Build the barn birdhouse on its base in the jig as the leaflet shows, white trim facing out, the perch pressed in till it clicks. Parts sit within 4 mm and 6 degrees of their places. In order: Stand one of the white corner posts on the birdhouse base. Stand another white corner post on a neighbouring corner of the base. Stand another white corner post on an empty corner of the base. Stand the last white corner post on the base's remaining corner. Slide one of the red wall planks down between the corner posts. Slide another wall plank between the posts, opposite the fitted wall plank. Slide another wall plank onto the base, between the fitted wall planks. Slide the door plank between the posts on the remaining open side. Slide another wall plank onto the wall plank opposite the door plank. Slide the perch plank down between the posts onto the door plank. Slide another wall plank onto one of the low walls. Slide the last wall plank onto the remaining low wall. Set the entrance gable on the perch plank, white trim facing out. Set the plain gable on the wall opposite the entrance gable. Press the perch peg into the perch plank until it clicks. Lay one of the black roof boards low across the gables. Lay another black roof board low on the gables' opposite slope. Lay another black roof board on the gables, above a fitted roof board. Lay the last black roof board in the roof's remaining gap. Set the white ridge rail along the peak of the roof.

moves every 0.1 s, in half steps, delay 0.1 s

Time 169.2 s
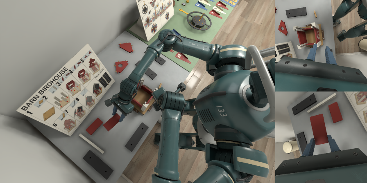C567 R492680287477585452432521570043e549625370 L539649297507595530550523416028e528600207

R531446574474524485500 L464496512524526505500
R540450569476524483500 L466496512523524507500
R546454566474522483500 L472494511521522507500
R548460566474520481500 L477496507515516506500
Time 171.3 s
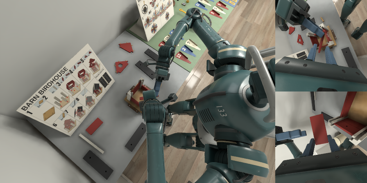C567 R539658309482551416512586549043e592628417 L528648300512586550524546415028e528611199

L503516508
L506532517
L507540521
L505538521e492504517
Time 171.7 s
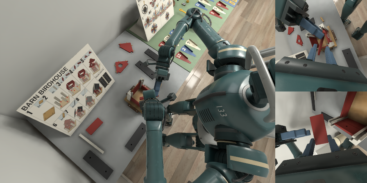C567 R539658309482551416512586549043e592628417 L529652303512586550524546415028e527613201

Re500490498 L504530517e494502513
L502518512
L503512508
L500506504
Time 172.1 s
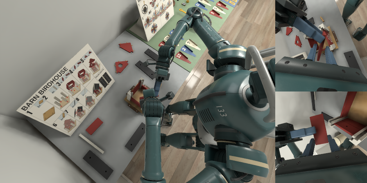C567 R539658309482551416512586549043e592626417 L530658306512586550524546415028e526614204

hold
L500500500
L500500500500500500472
hold
hold
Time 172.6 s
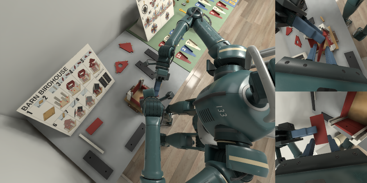C567 R539658309482551416512586549043e592626417 L530659306512586550524546415026e525614205

hold
hold
hold
hold
